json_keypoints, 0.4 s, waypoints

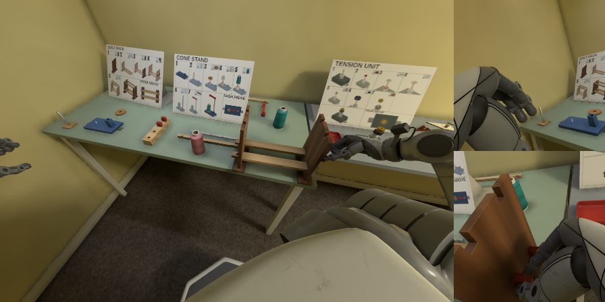R 255 -505 113, 36 64 -68, 72 -65 -24, 0, tips 17 40 134, 18 64 136, 7 49 68, -11 47 60. L 632 306 204, 63 -28 -73, -78 -24 -58, 45, tips 14 -20 134, 25 -81 135, 7 -81 135, -11 -82 132. Base. Head -30 47. Camera 121 -40 515, 59 -34 -73, -50 -87 0
{"right": {"points": [212.2, -581.8, 194.3, 248.0, -498.6, 115.0, 262.4, -511.7, 110.3], "thumb": [16.9, 40.3, 134.0], "index": [17.9, 63.8, 135.7], "middle": [7.0, 48.6, 67.7], "ring": [-11.5, 46.7, 60.4]}, "left": {"points": [557.2, 339.2, 291.6, 606.9, 298.5, 185.1, 657.7, 313.8, 223.0], "thumb": [13.6, -19.8, 133.6], "index": [24.8, -81.5, 135.0], "middle": [6.5, -81.0, 134.9], "ring": [-11.1, -82.2, 131.6]}, "base": [0.0, 0.0, 0.000], "head": [-0.522, 0.820]}

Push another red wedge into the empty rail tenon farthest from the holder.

{"right": {"points": [212.6, -580.9, 192.4, 248.5, -497.6, 113.1, 262.8, -510.7, 108.4], "thumb": [21.9, 70.4, 120.0], "index": [23.7, 31.8, 119.1], "middle": [6.9, 47.8, 68.1], "ring": [-11.0, 46.1, 60.4]}, "left": {"points": [557.1, 339.0, 291.6, 606.8, 298.2, 185.1, 657.7, 313.6, 223.1], "thumb": [13.4, -19.7, 133.6], "index": [24.8, -81.6, 135.0], "middle": [6.5, -81.6, 134.9]}, "base": [0.0, 0.1, 0.001]}
